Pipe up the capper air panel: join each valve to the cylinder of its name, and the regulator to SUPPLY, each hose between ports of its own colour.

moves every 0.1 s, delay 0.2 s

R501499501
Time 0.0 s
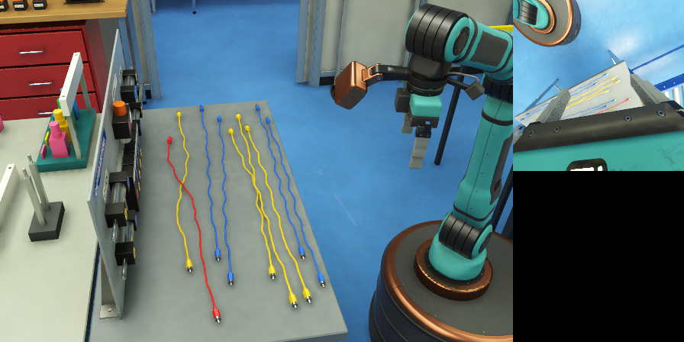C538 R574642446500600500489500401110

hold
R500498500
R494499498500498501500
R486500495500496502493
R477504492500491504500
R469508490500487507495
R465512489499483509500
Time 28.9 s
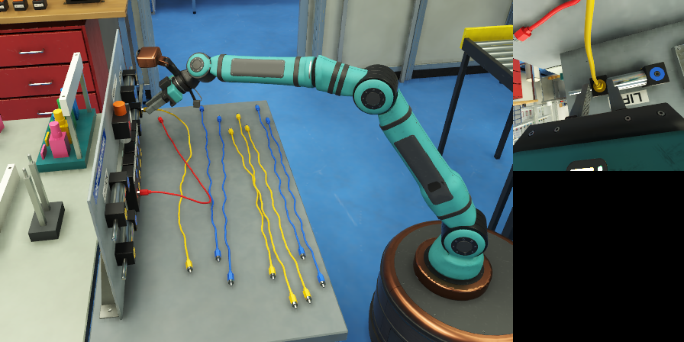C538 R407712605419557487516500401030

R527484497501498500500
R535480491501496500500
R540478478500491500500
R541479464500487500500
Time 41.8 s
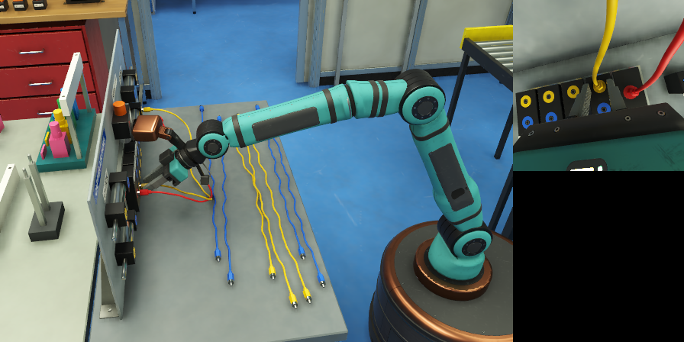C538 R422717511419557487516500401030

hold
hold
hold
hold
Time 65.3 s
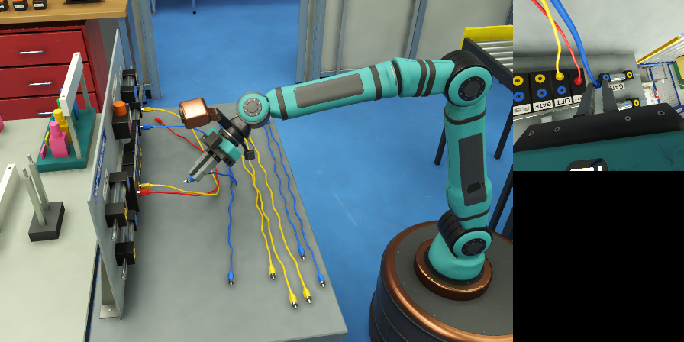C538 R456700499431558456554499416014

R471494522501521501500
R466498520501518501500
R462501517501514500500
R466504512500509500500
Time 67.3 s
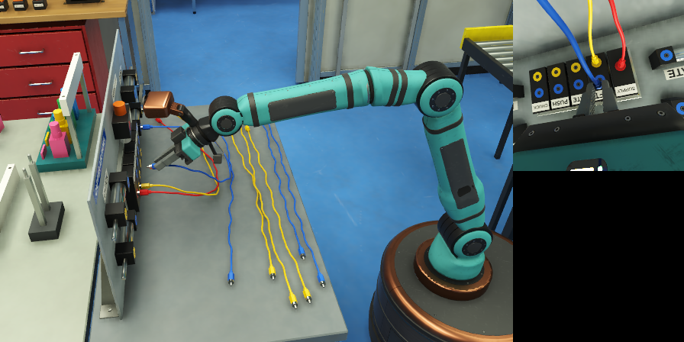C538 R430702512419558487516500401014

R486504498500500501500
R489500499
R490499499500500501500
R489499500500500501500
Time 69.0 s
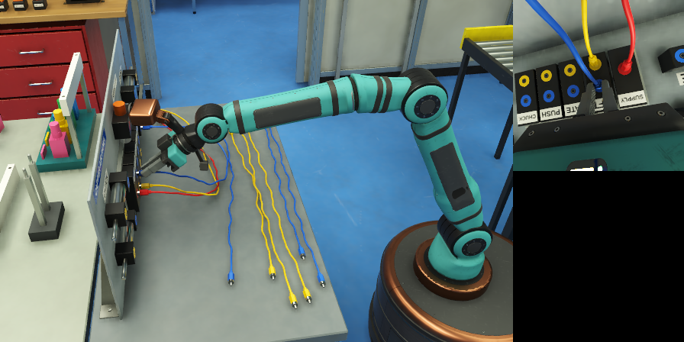C538 R422706511419557487516500401014

hold
R503498501500500500516
hold
hold
hold
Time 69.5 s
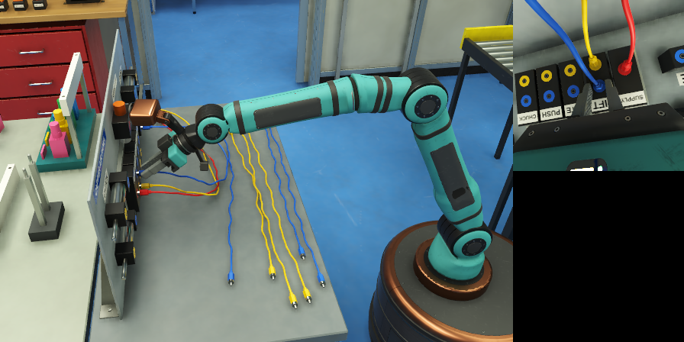C538 R422706511419557487516500401030

R501499501
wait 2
R502498501
R503497501
R509494502
R515491502
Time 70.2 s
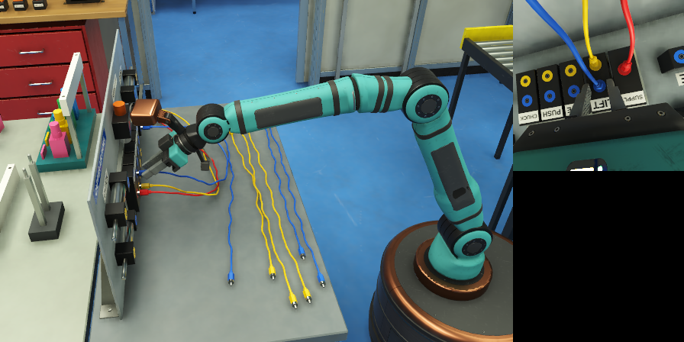C538 R423706511419557487516500401030

R526485502500498500500
R535481500500496500500
R544480495500491500500
R548481489500486500500
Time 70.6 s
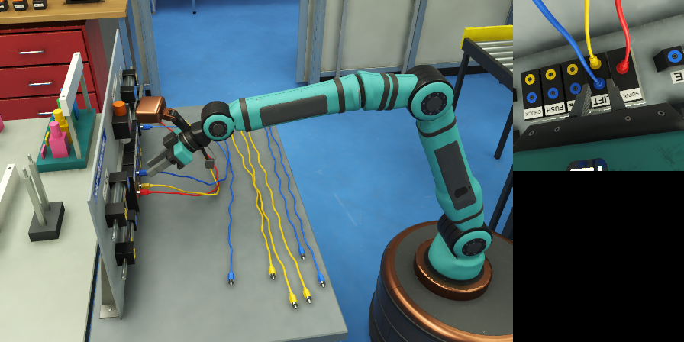C538 R427704511419557486517500401030

R549485481500482500500
R548490476500479500500
R547494470499478500500
R546497467499477499500
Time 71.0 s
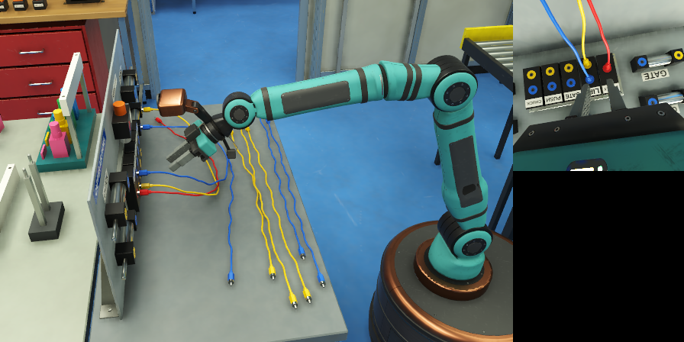C538 R443698508422557475531501405030

R544499465499477499500
R543500463500477500500
R542502462500477500500
R542503461500477500500
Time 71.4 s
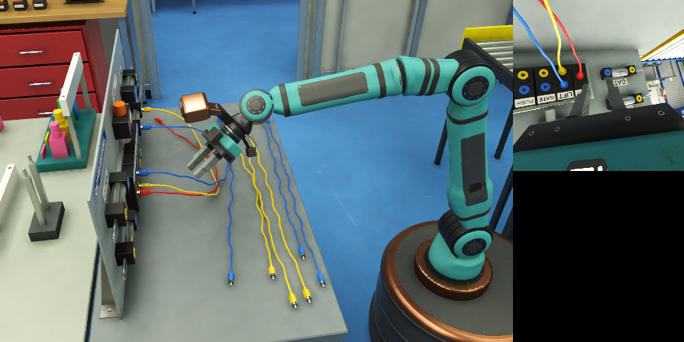C538 R459696497431557455555500416030

R541505461499477499500
R541506461499476499500
R540507460499476499500
R540507460500477499500
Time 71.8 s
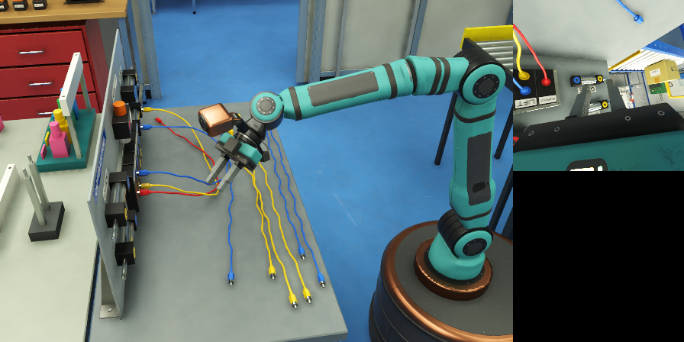C538 R473698483446557439575501434030

R539508459500477499500
R539508459500477499500
R538510460500477499500
R538511459499476499500
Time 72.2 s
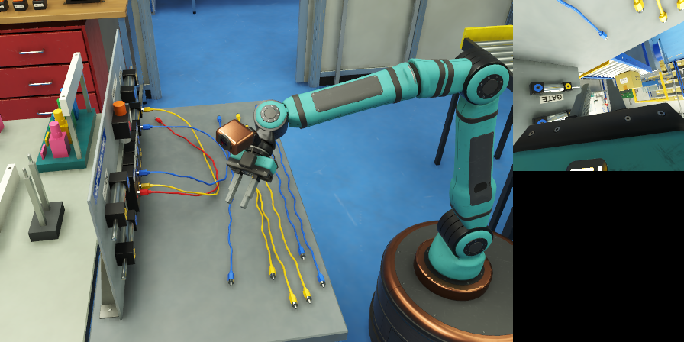C538 R487701469465557426591501458030

R537512459500476500500
R537514459500477500500
R537516459500477499500
R537518460500478499500
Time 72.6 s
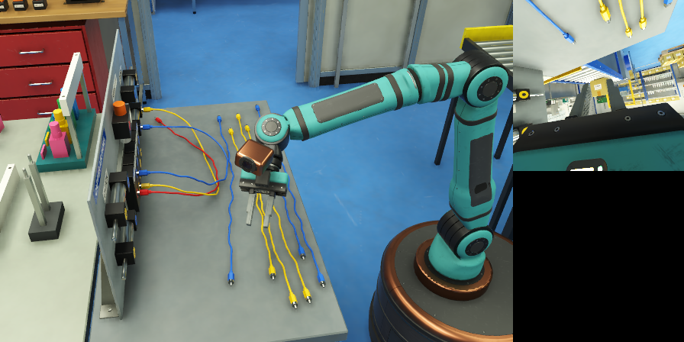C538 R500705454487557419599501484030

R535523462500481499500
R532527465500484499500
R526527472500489499500
R519524480
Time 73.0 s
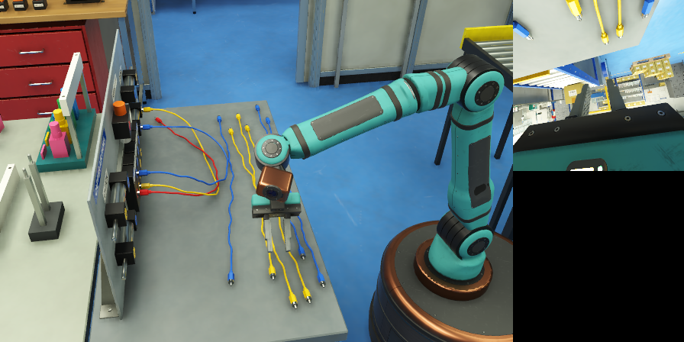C538 R513711440508558419599501510030

R512515489
R506508495
R502502499
hold
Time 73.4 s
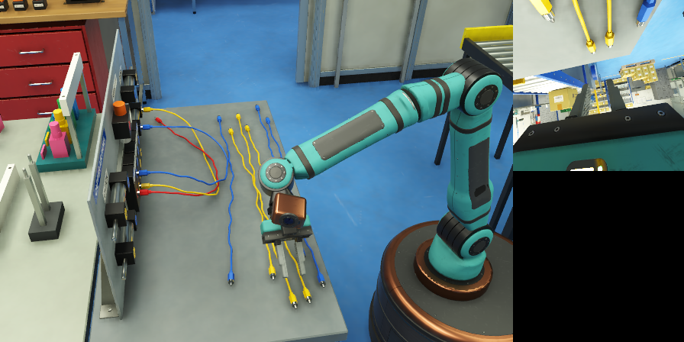C538 R520720432516558420598500520030

hold
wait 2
R501501501
R501506501499499500497
R501517501499500500500
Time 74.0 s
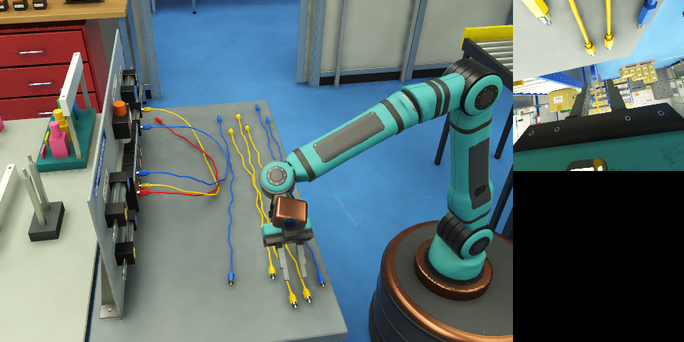C538 R520721431516558420598500520030

R500527500
R501532500
R500532500
R501526501
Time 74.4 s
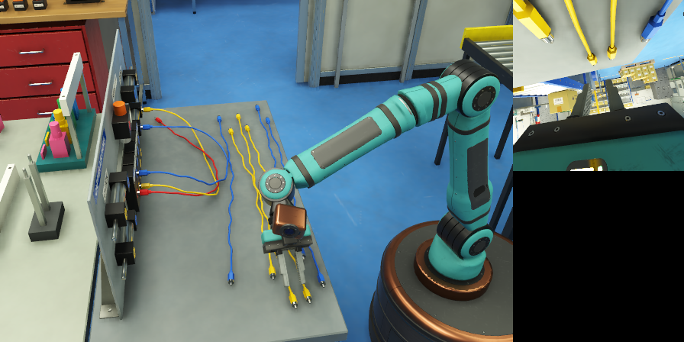C538 R520728431516557419598500520027

R501519501
R501511501
R501506501
hold
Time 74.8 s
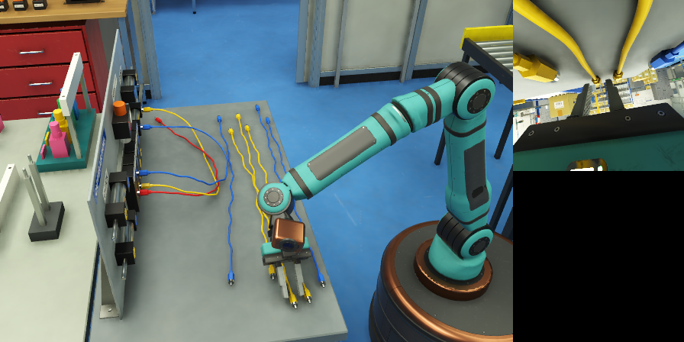C538 R520737431516557419598500520027

hold
R501498501500500500473
hold
hold
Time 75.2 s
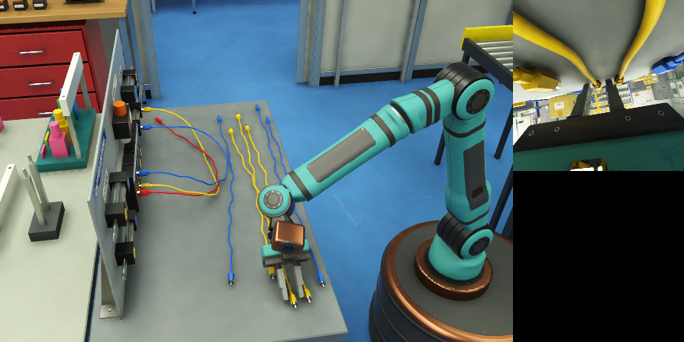C538 R520739431516557419598500520027

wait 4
R501496500
R501490500500501500500
R501482501500502500500
R499473502500506500500
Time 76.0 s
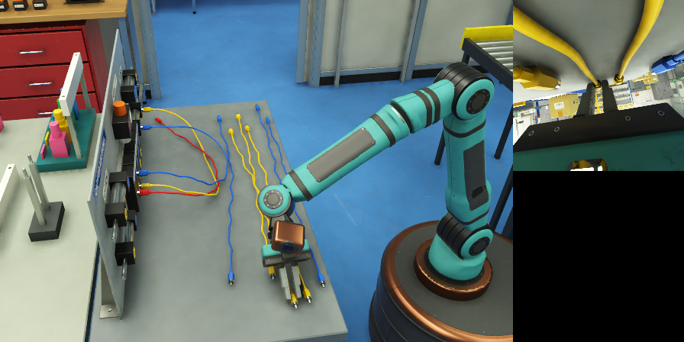C538 R520738431516557419598500520014

R497466503500511500500
R493462503500516501500
R489461505500520501500
R483464506500522501500
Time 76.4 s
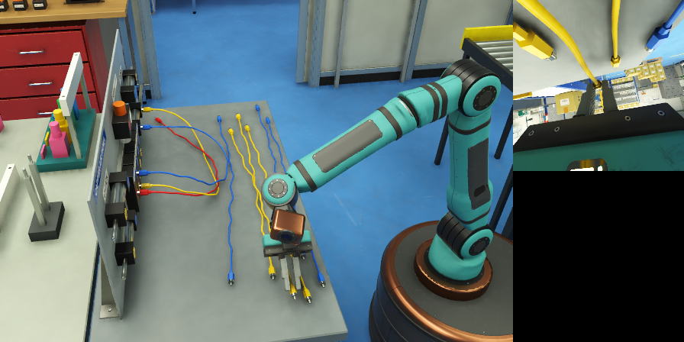C538 R519729431509557419599499511014

R477467508500523500500
R473471509500524501500
R469475511500524501500
R468478511500524501500
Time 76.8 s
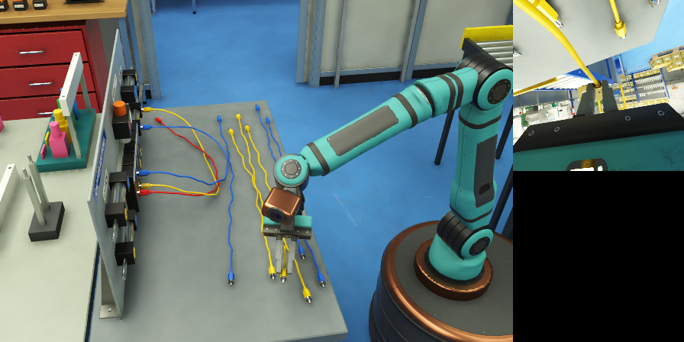C538 R513717433488558419599499485014

R466480511500524501500
R465483511500524501500
R463485511500524501500
R463487511500524501500
